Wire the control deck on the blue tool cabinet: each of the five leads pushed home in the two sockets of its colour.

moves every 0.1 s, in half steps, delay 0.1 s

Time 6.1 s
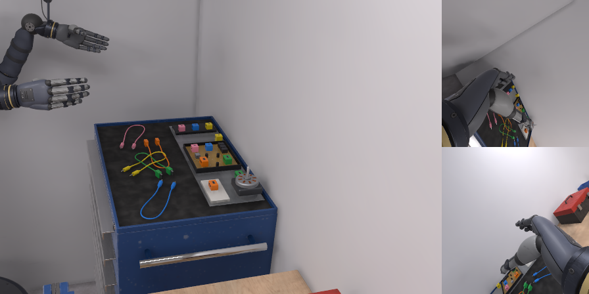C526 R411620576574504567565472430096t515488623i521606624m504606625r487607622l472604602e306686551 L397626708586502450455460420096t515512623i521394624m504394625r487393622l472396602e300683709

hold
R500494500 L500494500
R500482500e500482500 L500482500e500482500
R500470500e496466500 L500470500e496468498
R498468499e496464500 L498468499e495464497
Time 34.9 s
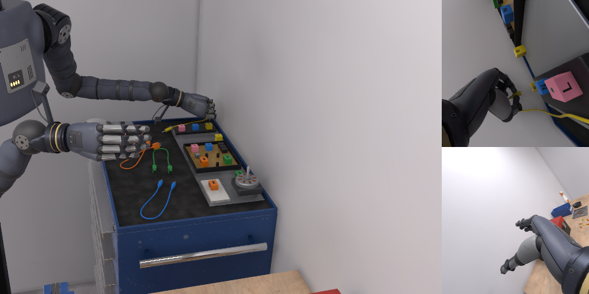C526 R463613497591504541540472413096t515488623i521606624m504606625r487607622l472604602e356679505 L503689701562539569427496568000t518465607i518445609m506455563r490457556l478458551e377663686

hold
hold
hold
hold
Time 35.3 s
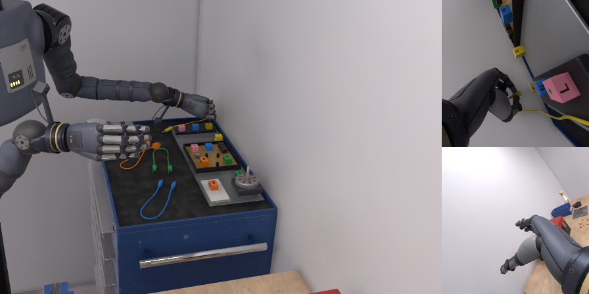C526 R463613497591504541540472413096t515488623i521606624m504606625r487607622l472604602e356679505 L503690701562539568427496568000t518465607i518445609m506455563r490457556l478458551e377663686

hold
hold
hold
hold
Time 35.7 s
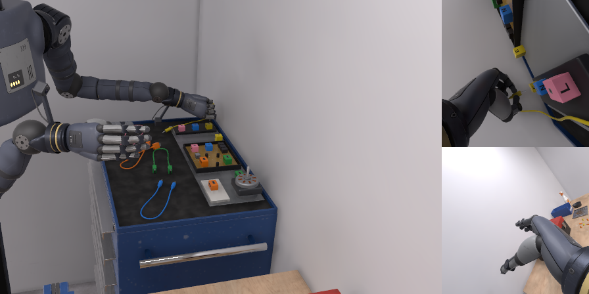C526 R463613497591504541540472413096t515488623i521606624m504606625r487607622l472604602e356679505 L503690701562539568427496568000t518465607i518445609m506455563r490457556l478458551e377663686

hold
hold
hold
hold
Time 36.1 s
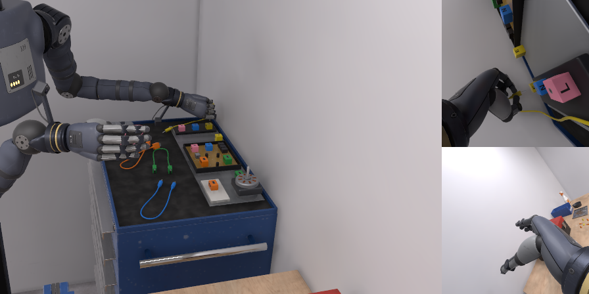C526 R463613497591504541540472413096t515488623i521606624m504606625r487607622l472604602e356679505 L503690701562539568427496568000t518465607i518445609m506455563r490457556l478458551e377663686

L498508499503500499500
L496516498
L496514498503500499500
L498508499
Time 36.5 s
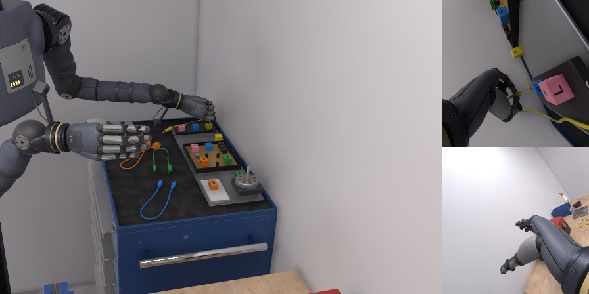C526 R463613497591504541540472413096t515488623i521606624m504606625r487607622l472604602e356679505 L503691700562538569427495568000t518465607i518445609m506455563r490457556l478458551e377664685

L500506500
L500508500
L500506500
hold
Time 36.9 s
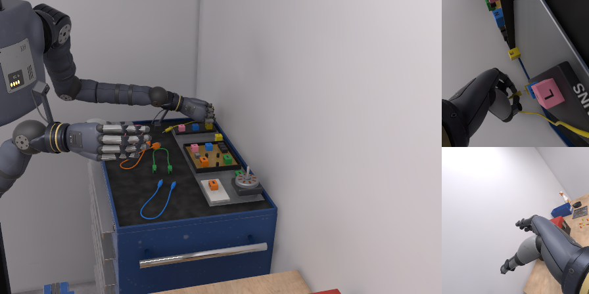C526 R463613497591504541540472413096t515488623i521606624m504606625r487607622l472604602e356679505 L503693700562537569427495568000t518465607i518445609m506455563r490457556l478458551e377665684

L500502500
hold
hold
hold
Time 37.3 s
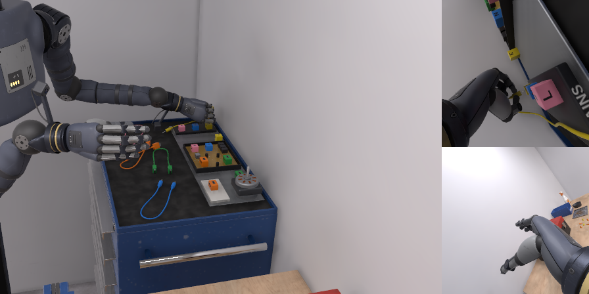C526 R463613497591504541540472413096t515488623i521606624m504606625r487607622l472604602e356679505 L503693700562537569427495568000t518465607i518445609m506455563r490457556l478458551e377665684

hold
hold
hold
L499506502498498499500t503474482i506525477
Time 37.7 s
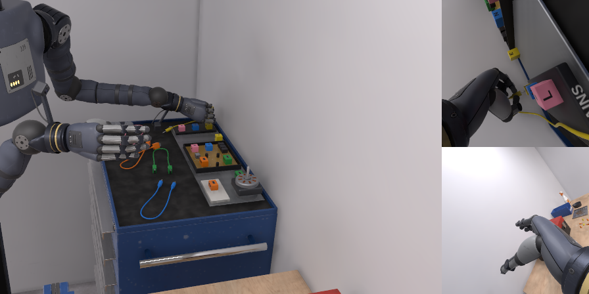C526 R463613497591504541540472413096t515488623i521606624m504606625r487607622l472604602e356679505 L503693700562537569427495568000t518465607i518445609m506455563r490457556l478458551e377665684

L498508504496498495500t504472479i507527474
L496512503t504471478
L497514501498500499500i507527473
L499518502
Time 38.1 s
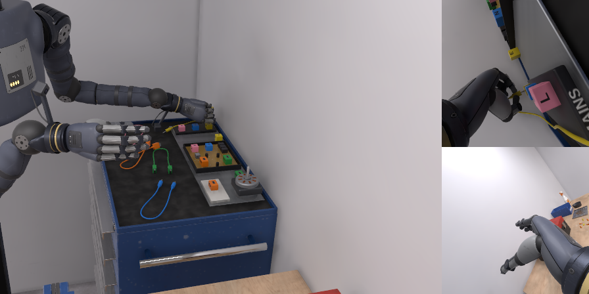C526 R463613496591504541540472413096t515488623i521606624m504606625r487607622l472604602e356679505 L502694700562537569426498568000t518465607i519444609m506455563r490457556l478458551e377666683

L499520502
L499518502498500499500
L498520504
L498524504
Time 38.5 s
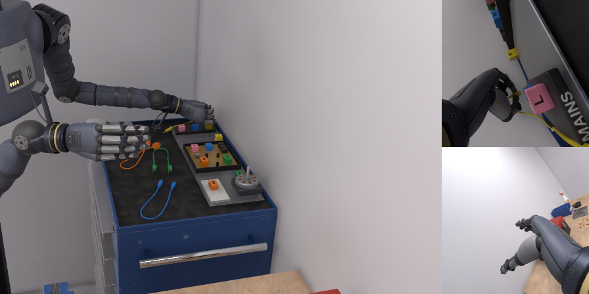C526 R463613496591504541540472413096t515488623i521606624m504606625r487607622l472604602e356679505 L502695700563536569426499568000t517464607i518444609m506455563r490457556l478458551e377666682

L498522504
Lt506473480i508529473
L499524502498500504500
hold
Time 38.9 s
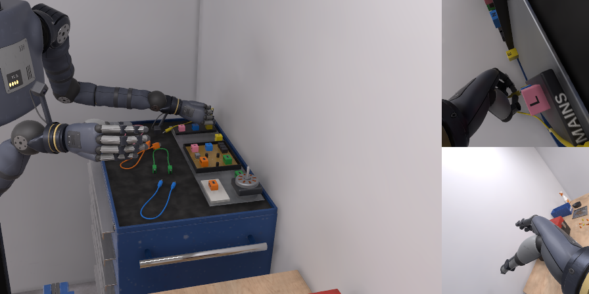C526 R462613496591504541540472413096t515488623i521606624m504606625r487607622l472604602e356679505 L502695701563536568427500568000t516463606i518443609m506455563r490457556l478458551e377666682

hold
hold
L499516502t505479486i506524481
L499508502t502492496i502510495
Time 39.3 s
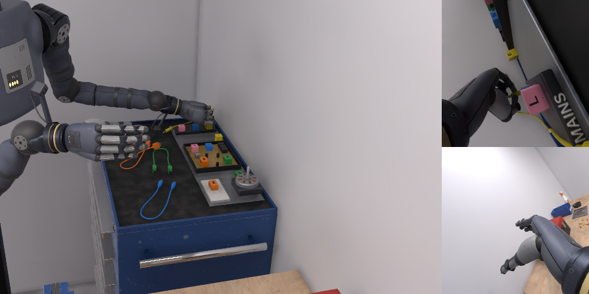C526 R462613496591504541540472413096t515488623i521606624m504606625r487607622l472604602e356679505 L502695700564536568427500568000t516463606i518443609m506455563r490457556l478458551e377666682

L500504500t500501500i500499500
L500500500t500502500i500498500
Lt500503500i499496500
L501498503t500504500i499496500
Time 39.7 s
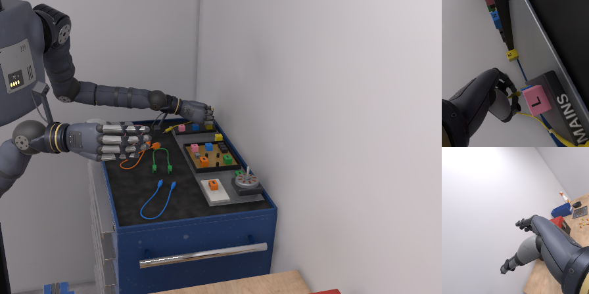C526 R463613496591504541540472413096t515488623i521606624m504606625r487607622l472604602e356679505 L502695700563538568427499568001t516465606i518442609m506455563r490457556l478458551e376666682

Lt501506500i499493499m500501505r500502503l500501504
Lt501503500i499496499m500501506r500501503l500501503
Lt501501500i500498499m500500506r500502506l501502506
Lm500500506r500500504l501501503
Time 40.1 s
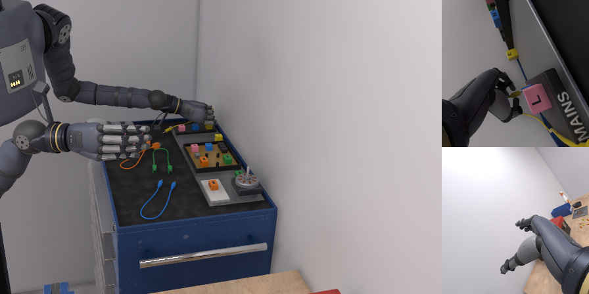C526 R463613497591504541540472413096t515488623i521606624m504606625r487607622l472604602e356679505 L502695701563538568427499568009t516470606i517436608m506456567r490458559l478459553e376666683

Lt501500500m500500505r500500504l500500503
Lt501500500r500500502l500500502
Lm500500502r500500502l501501502
L500496500493500505500r500500502l501500501
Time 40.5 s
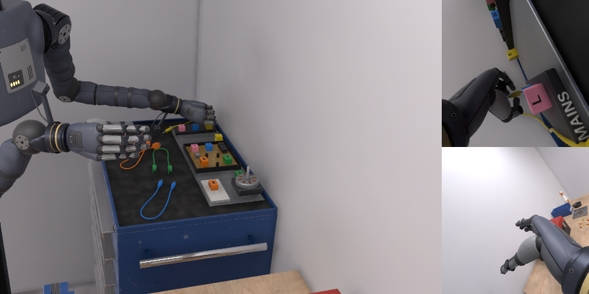C526 R463613497591504541540472413096t515488623i521606624m504606625r487607622l472604602e356679505 L502695701563538568427499568009t517470606i518436608m506456573r490459563l478460558e376666683

L502494501486500513500l501500501
L504494502482500516500r500501501
L503496504483500514500
L501496503491500509500r500501501
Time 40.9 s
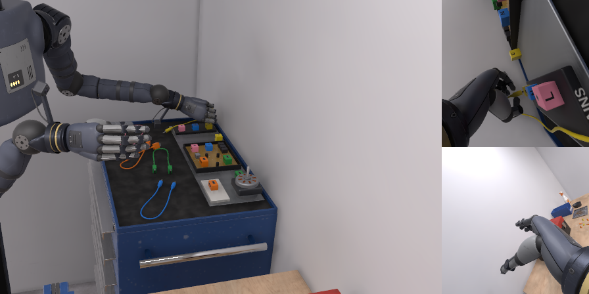C526 R463613497591504541540472413096t515488623i521606624m504606625r487607622l472604602e356679505 L502694701560548565427500568009t518470606i518436608m506456574r490459565l479461559e378661689

L500498500
hold
hold
Lt500496500i501504500
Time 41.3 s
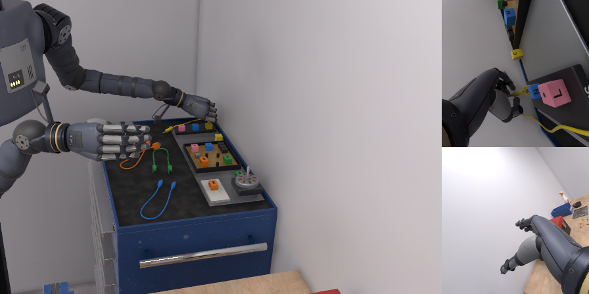C526 R463613497591504541540472413096t515488623i521606624m504606625r487607622l472604602e356679505 L503694701558553562427500568009t518470606i518436608m506456574r490460566l479461559e379658692

Lt500495500i501505500
Li501505500
Li500505500
Lt500503500i500505500
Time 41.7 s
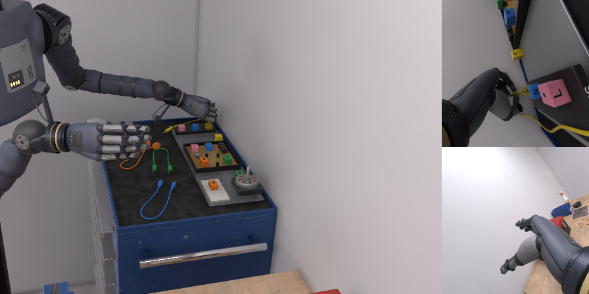C526 R463613497591504541540472413096t515488623i521606624m504606625r487607622l472604602e356679505 L503694701558553562427500568002t518466606i519440608m506456574r490460566l479461559e379658692

Lt500498498i500505497r500500499
Lt502485491i503514490m500500497r500500497l500500498
Lt503474483i505521482
Lt504474482i506523481m500500497r500500497l501500497
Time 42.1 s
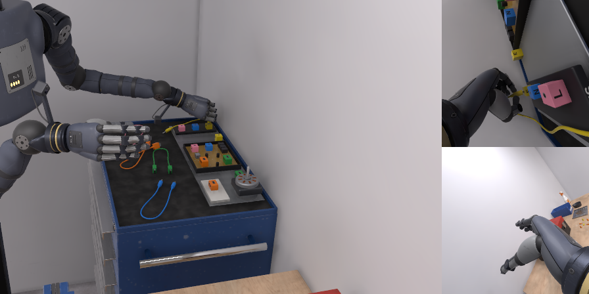C526 R463613497591504541540472413096t515488623i521606624m504606625r487607622l472604602e356679505 L503694701558553562427500568000t518465605i519444607m507456573r490460565l479461559e379658692

Lt504473481i506525480m500500497r500500497
Lt504473480m500500497r500500497l501499498
Li506526479m500500497r500500497l500500498
Lt504476484i506524482m500500497r500500497l500500498
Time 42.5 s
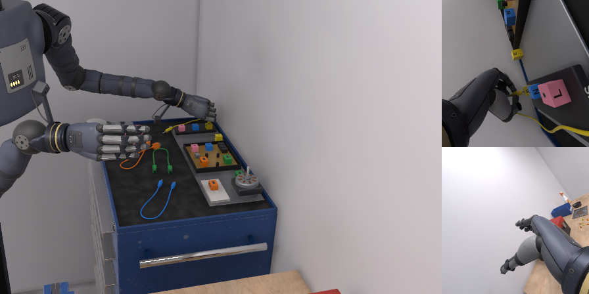C526 R463613497591504541540472413096t515488623i521606624m504606625r487607622l472604602e356679505 L502694701558553562427500568000t518464606i518443608m507456569r490460561l479461556e379658692

Lt503480487i505521485m500500497l500500498
L499504502t502484490i504517488m500500497r500499497l500499498
L499508502498500499500t502488493i503514491m500500497l500499498
L499510502t502486492i503515490m500500497r500499498l500499498
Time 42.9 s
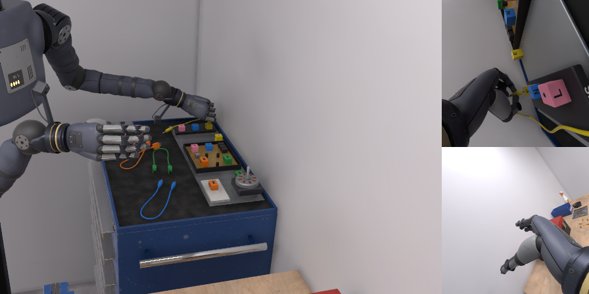C526 R463613497591504541540472413096t515488623i521606624m504606625r487607622l472604602e356679505 L503694701558553562427500568000t518464606i518443608m507456565r490460558l478460553e379658692

L499514502t502483490i504518488m500499498r500499499
L496518503t503480487i504520485l500499499
L496520503497500501500t504478485i505522483r500498499
L498522504t505476483i506524480
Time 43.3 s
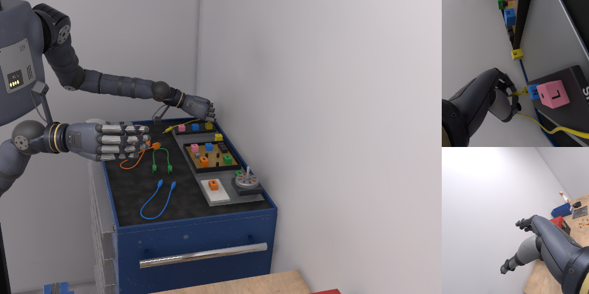C526 R463613496591504541540472413096t515488623i521606624m504606625r487607622l472604602e356679505 L503695701559552562427502568000t516464605i519443608m507455562r490459556l478459551e379658692

L497524505t506473480i507526477
L497526505t506473481
Lt506474481
hold
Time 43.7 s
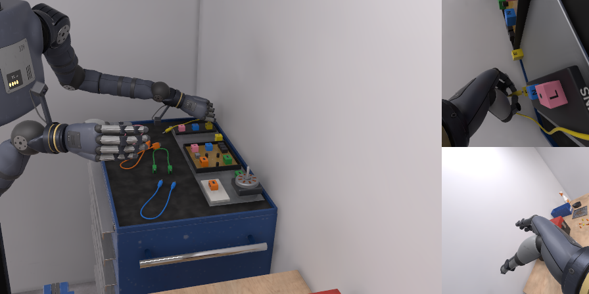C526 R462613496591504541540472413096t515488623i521606624m504606625r487607622l472604602e356679505 L502695701559552561427503568000t516463605i518443608m507455562r490457556l478458551e379658692

hold
hold
L495530504499498502500
L495532504
L497532505
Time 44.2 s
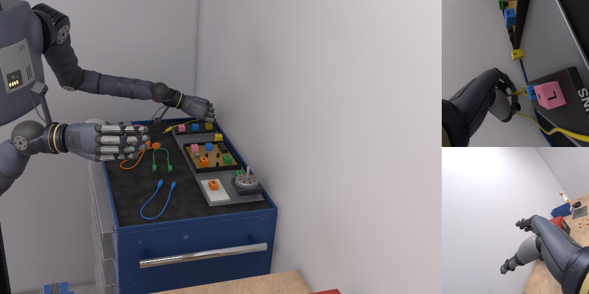C526 R462613496591504541540472413096t515488623i521606624m504606625r487607622l472604602e356679505 L502695701560552561427504568000t515463605i518443608m507455562r490457556l478458551e379659691

hold
hold
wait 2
L495534504
L495536504
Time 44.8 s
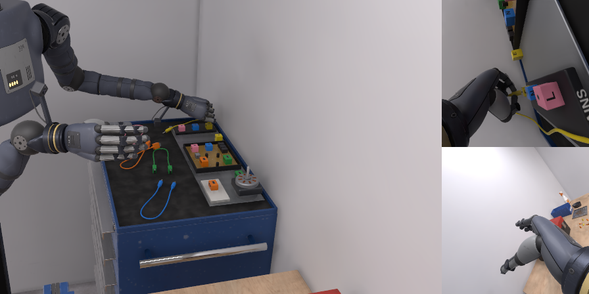C526 R462613496591504541540472413096t515488623i521606624m504606625r487607622l472604602e356679505 L502695701560552561427504568000t515463605i518443608m507455562r490457556l478458551e379659691

L497536505
hold
hold
hold
hold
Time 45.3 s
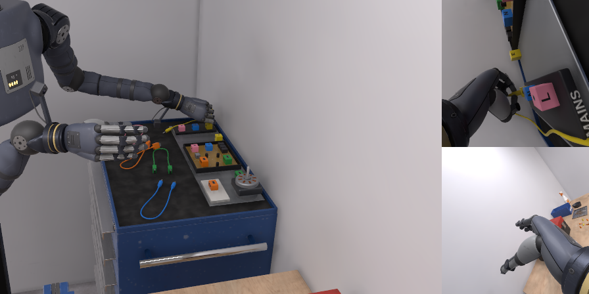C526 R462613496591504541540472413096t515488623i521606624m504606625r487607622l472604602e356679505 L502696701560552561427504568000t515463605i518443608m507455562r490457556l478458551e379659691

L498520504t503486492i503516491
L499512502t500501500i500501500
L499506502t500502500i500499500
L499502502t500503500i499497500
L502498501500500500500t500504501i499496500
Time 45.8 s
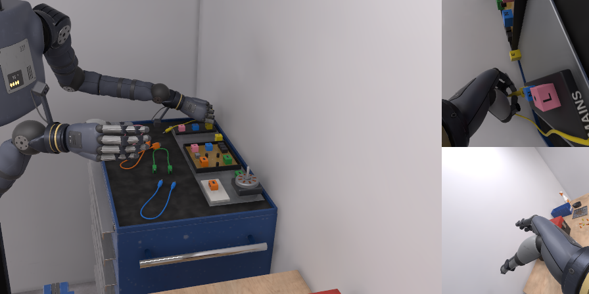C526 R463613496591504541540472413096t515488623i521606624m504606625r487607622l472604602e356679505 L502697701559553561426503568001t515464605i518442608m507455562r490457556l478458551e379659691

Lt501505502i500495500m500501503r500501502l500501501
L500498500t502503501m500502507r500503503l501502505
Li500498499m500502507r500502506l500501504
Lm500500506r500501504l501502504
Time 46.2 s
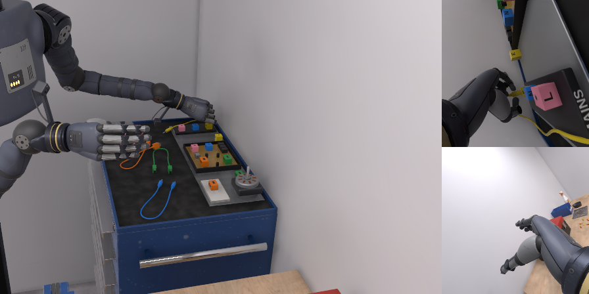C526 R463613497591504541540472413096t515488623i521606624m504606625r487607622l472604602e356679505 L502696701559553561426503568008t516469606i518436608m507457566r490459558l478460552e379659691

Lt501500500m500499505l501501504
Lr500500502l501501504
Lm500500503
L496498498t500502500i499499500r500500502
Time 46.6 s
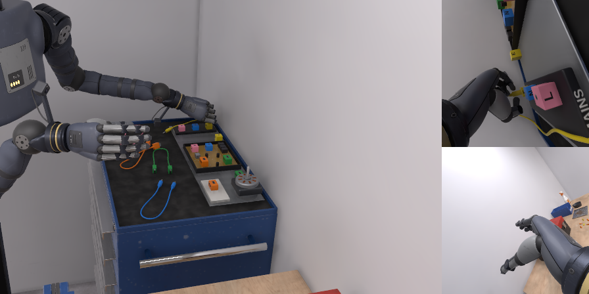C526 R463613497591504541540472413096t515488623i521606624m504606625r487607622l472604602e356679505 L502696701559553561426503568008t517470606i518436607m507457573r490460562l479461558e379659691

L488486489i500499500r500500502e486508492
L481472481r500500502e479506493
L477460479496502503500r500500502e479488509
L477448483490504506500e483466532
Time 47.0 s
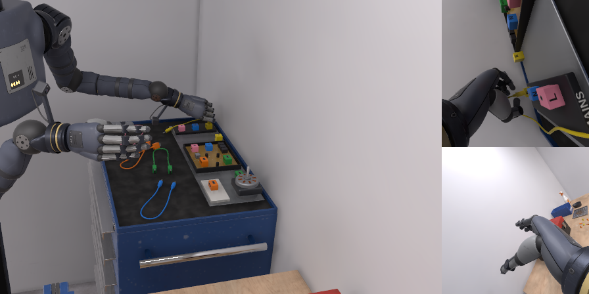C526 R463613497591504541540472413096t515488623i521606624m504606625r487607622l472604602e356679505 L500693699559553561426503568010t517471606i518435608m507457574r490460565l479461559e376660690

L477444492482508513500e491436559
L479444498473510517500e499404577
L477440501468512521500e503380579
L471440503466514525500e503390561
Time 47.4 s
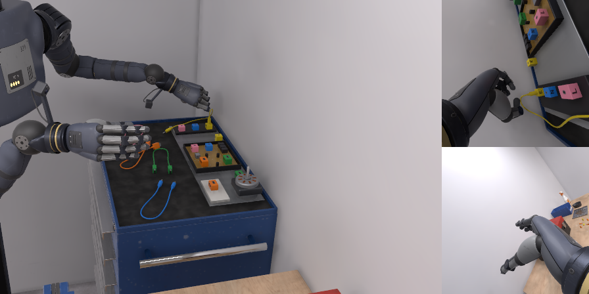C526 R463613497591504541540472413096t515488623i521606624m504606625r487607622l472604602e356679505 L495682696557565550430507571011t517472606i518435608m507457574r491460566l479461559e373646702

L461444509464516528500e492434532
L449452518461516529500e482480508
L444484524461516529500e486516492
L442526528461516531500e498526487
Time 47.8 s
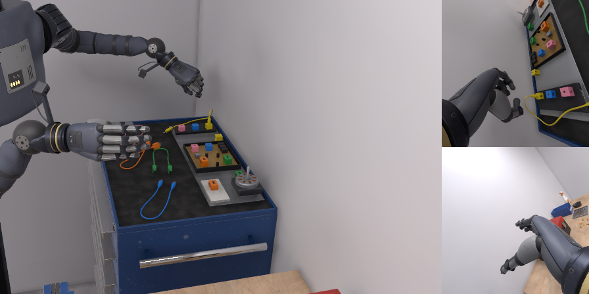C526 R463613496591504541540472413096t515488623i521606624m504606625r487607622l472604602e356679505 L486670697546586523436513576011t517472606i518435608m507457574r491460566l479461559e371631710

L454556523461516531500e515518492
L468570517463516530500
L483568511467514528500
L490562506472512526500
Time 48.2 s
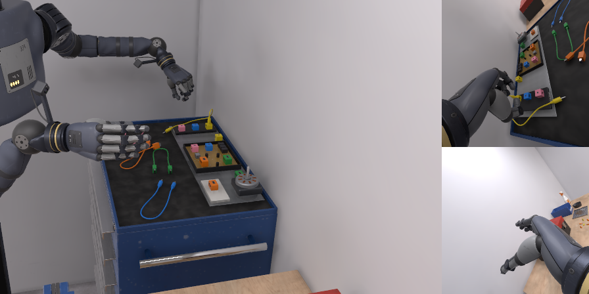C526 R463613497591504541540471413096t515488623i521606624m504606625r487607622l472604602e356679505 L475681700526596492442522578011t517472606i518435608m507457574r491460566l479461559e375635708

L494550503481508519500
L496536503490504510500
L497526501
L498516499499502502500
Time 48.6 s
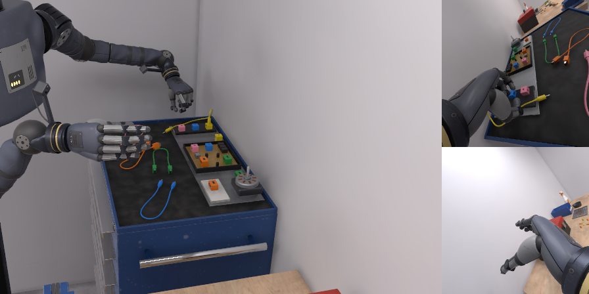C526 R463613497591504541540472413096t515488623i521606624m504606625r487607622l472604602e356679505 L473692700511596475444527578011t517472606i518435608m507457574r491460566l479461559e384637707

L498508499
hold
L500502500
hold
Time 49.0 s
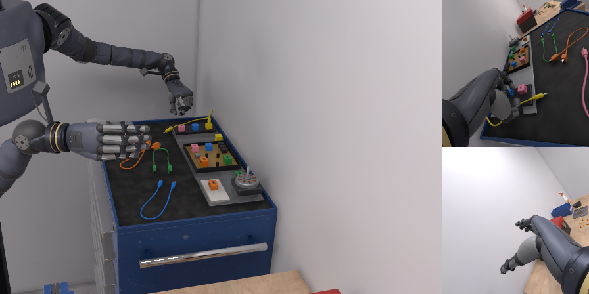C526 R463613497591504541540472413096t515488623i521606624m504606625r487607622l472604602e356679505 L472694700510596474444527579011t517472606i518435608m507457574r491460566l479461559e386638707

L500500500
hold
hold
L489510492501502498500
L477522483504504497500e474506497
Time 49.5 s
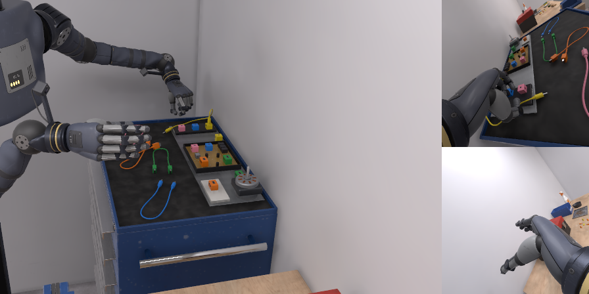C526 R463613497591504541540472413096t515488623i521606624m504606625r487607622l472604602e356679505 L472694700510596474444527579011t517472606i518435608m507457574r491460566l479461559e386638707

L471530478505504496500e471512495
L473532479503504495500e474514493
L479534484
L488530489
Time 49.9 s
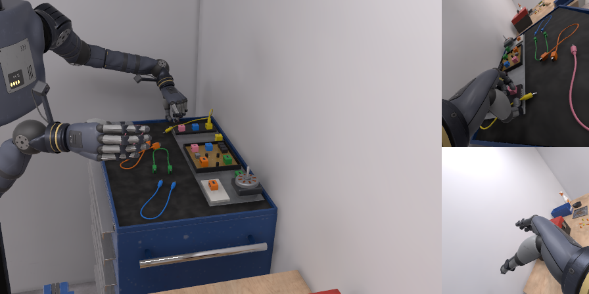C526 R463613497591504541540472413096t515488623i521606624m504606625r487607622l472604602e356679505 L467700696512596476448527581011t517472606i518435608m507457574r491460566l479461559e380640706

L492524493
L496518498
L500510500
L500504500
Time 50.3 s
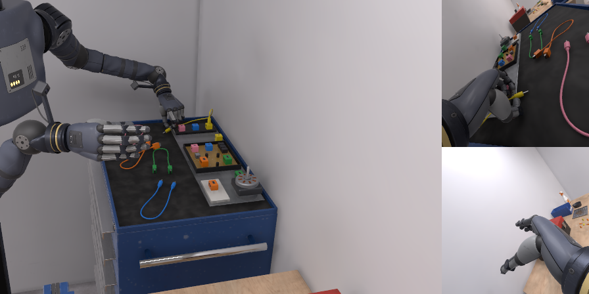C526 R463613497591504541540472413096t515488623i521606624m504606625r487607622l472604602e356679505 L465706694512596476448527581011t517472606i518435608m507457574r491460566l479461559e379643704

L498502499
L498502499
hold
hold
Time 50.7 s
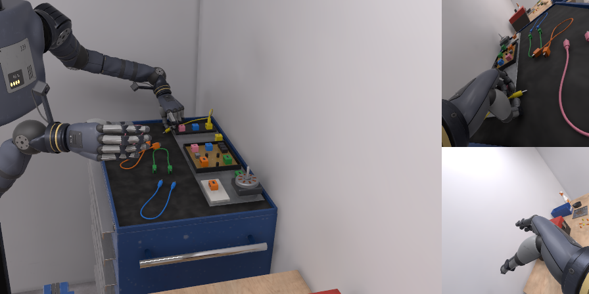C526 R463613497591504541540472413096t515488623i521606624m504606625r487607622l472604602e356679505 L465707694512596476448527581011t517472606i518435608m507457574r491460566l479461559e379643704

hold
Lt500495500i500505500
hold
Li500505500
Li500505500
Lt500499500i500505500
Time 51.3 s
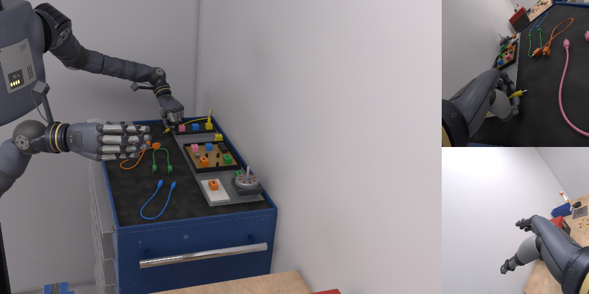C526 R463613497591504541540472413096t515488623i521606624m504606625r487607622l472604602e356679505 L465707694512596476448527581004t517467606i518439608m507457574r491460566l479461559e379644704

Lt500498500i500505500
Lt500497500i500505500
Lt501499499i501502499
Lt501493496i502508495m500500497r500500498l500499498
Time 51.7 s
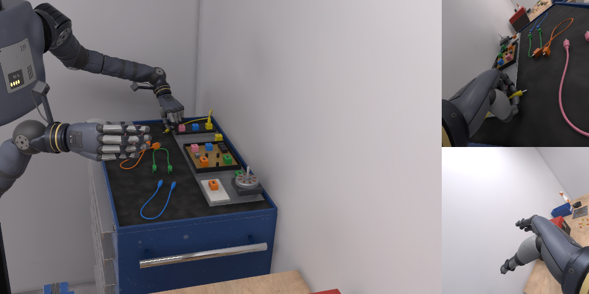C526 R463613497591504541540472413096t515488623i521606624m504606625r487607622l472604602e356679505 L465706694512596476448527581001t517466607i518444609m507457574r491460566l479461559e379643704

Lt502487492i503512491r500500497
Lt502485491i503514490m500500497l501500497
Lt502484491i503515490m500500497r500500497l501499498
Lm500500497r500500497l501499498
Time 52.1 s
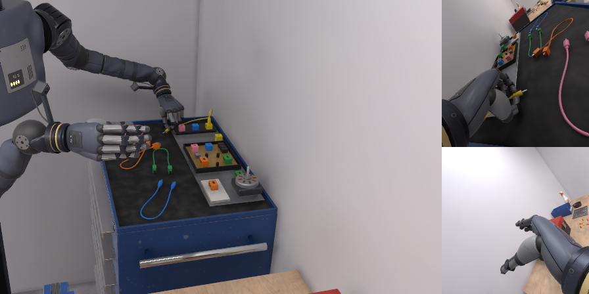C526 R463613497591504541540472413096t515488623i521606624m504606625r487607622l472604602e356679505 L465707694512596476448527581001t518466606i519444608m507457571r491460563l479461557e379643704

Lm500500497l500500498
Lm500500497r499500497l500500498
L501492498501500498500t502478486i504520485m500500497l500500498
L504476497504500497500t503477485i505521484m500500497r500499497l500500498
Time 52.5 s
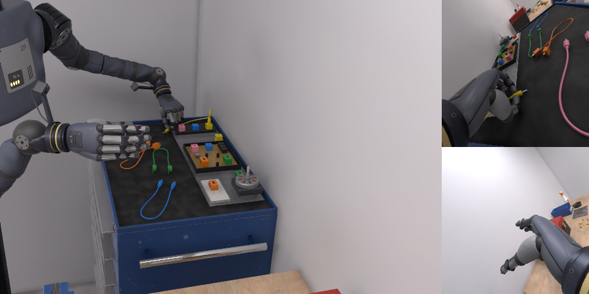C526 R463613497591504541540472413096t515488623i521606624m504606625r487607622l472604602e356679505 L465707694512596476448527581000t518466607i519444608m507457568r490460560l479460554e379643704

L509460496509500491500m500500497r500499498l500499498
L518452492519498481500t503476484m500499498
L529452484528496474500
L542452477533496468500t503476483m500499499r500499499l500499499e474486506
